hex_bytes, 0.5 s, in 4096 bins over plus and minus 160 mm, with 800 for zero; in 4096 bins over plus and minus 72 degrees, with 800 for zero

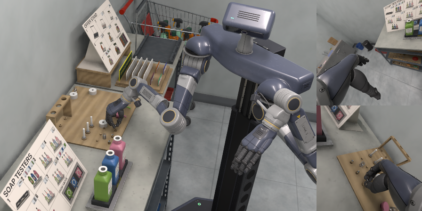R -132 1232 1585, 0 100 0, -95 0 -30, 2, tips 15 36 124, 24 52 125, 6 53 125, -10 41 61, -21 40 55. L 352 905 1008, 0 100 0, 80 0 60, 96, tips 15 12 123, 21 -106 124, 4 -106 125, -13 -107 122, -28 -104 102. Base. Camera 1286, 4 57 82, 100 -6 0

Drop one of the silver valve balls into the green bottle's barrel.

C5EB454DD8047F773CFF17F780D7F78008008008008008008018047F17F68057EE800800800800800800000800800800800800800800800800800800800800800800800800800
